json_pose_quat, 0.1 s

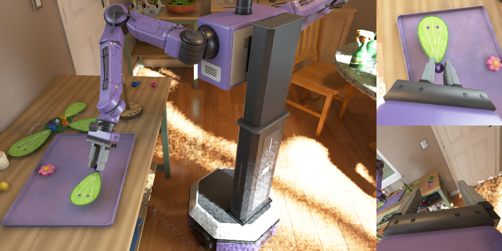R 302 -361 993, 72 69 -7, 64 -71 -29, 94. L 64 676 845, -27 56 -78, 90 44 0, 24. Base. Camera -678 894 1507, 62 -52 -58, -65 -76 -1
{"right": {"position": [0.302, -0.361, 0.993], "rotation": [0.342, -0.712, -0.169, -0.590], "gripper": 0.094}, "left": {"position": [0.064, 0.676, 0.845], "rotation": [0.279, -0.501, -0.800, -0.175], "gripper": 0.024}, "base": [0.000, 0.000, 0.000]}

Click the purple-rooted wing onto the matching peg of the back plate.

{"right": {"position": [0.303, -0.361, 0.993]}, "left": {"position": [0.143, 0.683, 0.852], "rotation": [0.251, -0.610, -0.720, -0.213], "gripper": 0.000}}
